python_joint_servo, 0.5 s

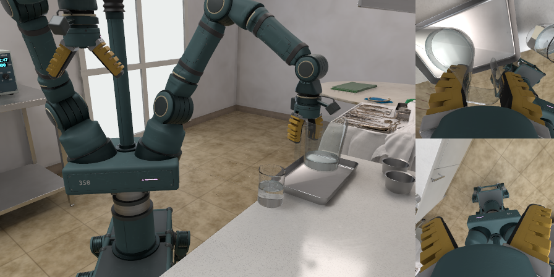R joints -35 22 3 81 -17 89 40, 465 14 354, 0 0 -100, 0 -100 0, 87. L joints 40 4 -10 106 -14 56 -26, 314 558 149, 0 0 -100, 30 -95 0, 45. Torso joints 96. Camera 1145 202 459, -94 8 -34, 9 100 0
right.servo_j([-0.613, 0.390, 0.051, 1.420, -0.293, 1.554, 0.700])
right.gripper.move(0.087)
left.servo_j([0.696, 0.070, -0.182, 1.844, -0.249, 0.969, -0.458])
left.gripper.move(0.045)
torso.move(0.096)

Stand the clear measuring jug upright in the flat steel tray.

left.servo_j([0.694, 0.079, -0.185, 1.868, -0.267, 0.924, -0.441])
left.gripper.move(0.036)
